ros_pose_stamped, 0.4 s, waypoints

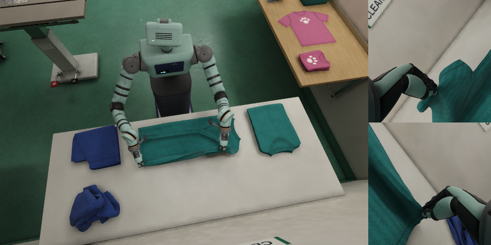R 685 -263 70, 30 0 -95, 94 14 30, 0, tips 13 33 105, 18 42 106, 3 40 104. L 686 218 175, 20 0 -98, -97 14 -20, 0, tips 12 -31 105, 18 -42 106, 4 -41 105. Base. Camera 884 -31 1147, -37 6 -93, 17 99 0
right_pose: {position: {x: 0.6846, y: -0.2630, z: 0.0697}, orientation: {x: 0.647, y: 0.747, z: 0.101, w: 0.116}}
right_gripper: {position: 0.0000}
right_thumb: {thumb_x: 0.0130, thumb_y: 0.0328, thumb_z: 0.1052}
right_index: {index_x: 0.0182, index_y: 0.0425, index_z: 0.1056}
right_middle: {middle_x: 0.0026, middle_y: 0.0399, middle_z: 0.1044}
left_pose: {position: {x: 0.6860, y: 0.2182, z: 0.1749}, orientation: {x: -0.653, y: 0.751, z: -0.066, w: 0.078}}
left_gripper: {position: 0.0000}
left_thumb: {thumb_x: 0.0121, thumb_y: -0.0313, thumb_z: 0.1050}
left_index: {index_x: 0.0183, index_y: -0.0421, index_z: 0.1055}
left_middle: {middle_x: 0.0040, middle_y: -0.0410, middle_z: 0.1050}
base: {forward: 0.0000, left: 0.0000, turn_left: 0.000}

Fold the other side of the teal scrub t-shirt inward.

right_pose: {position: {x: 0.7054, y: -0.2637, z: 0.0698}, orientation: {x: 0.648, y: 0.746, z: 0.102, w: 0.118}}
right_gripper: {position: 0.0003}
right_thumb: {thumb_x: 0.0187, thumb_y: 0.0742, thumb_z: 0.0785}
right_index: {index_x: 0.0141, index_y: 0.0134, index_z: 0.0876}
right_middle: {middle_x: 0.0050, middle_y: 0.0293, middle_z: 0.0970}
left_pose: {position: {x: 0.7063, y: 0.2175, z: 0.1750}, orientation: {x: -0.653, y: 0.750, z: -0.067, w: 0.079}}
left_gripper: {position: 0.0005}
left_thumb: {thumb_x: 0.0192, thumb_y: -0.0722, thumb_z: 0.0785}
left_index: {index_x: 0.0139, index_y: -0.0139, index_z: 0.0884}
left_middle: {middle_x: 0.0043, middle_y: -0.0283, middle_z: 0.0968}
base: {forward: -0.0209, left: 0.0000, turn_left: -0.001}
